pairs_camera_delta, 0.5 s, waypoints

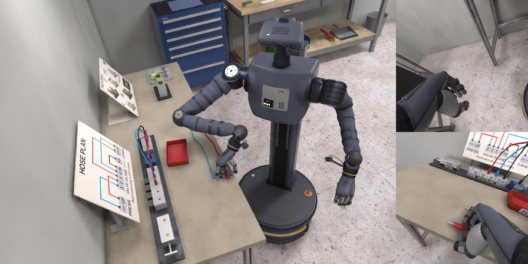R 143 215 1388, 23 92 31, -95 28 -12, 11, tips 18 28 106, 17 66 107, 6 43 74, -10 40 66, -21 39 60. L 688 330 1432, 13 74 66, 49 -63 61, 15, tips 15 -32 124, 21 -62 125, 4 -62 126, -12 -63 122, -28 -65 109. Base. Camera 1936, -13 -74 -66

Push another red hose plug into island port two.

R: position x=+0 y=+1 z=+1 rotation rx=+0.1 ry=+0.0 rz=+0.0 grip=-11 thumb thumb_x=+2 thumb_y=+23 thumb_z=-11 index index_x=+4 index_y=-22 index_z=-12 middle middle_x=+0 middle_y=+0 middle_z=-6 ring ring_x=+0 ring_y=+0 ring_z=-5 little little_x=+1 little_y=+0 little_z=-4 | L: position x=+0 y=+0 z=+0 grip=+1 thumb thumb_x=+0 thumb_y=+1 thumb_z=+1 index index_x=+0 index_y=+0 index_z=+0 middle middle_x=+0 middle_y=+0 middle_z=+0 ring ring_x=+0 ring_y=+0 ring_z=+0 little little_x=+0 little_y=+0 little_z=+0
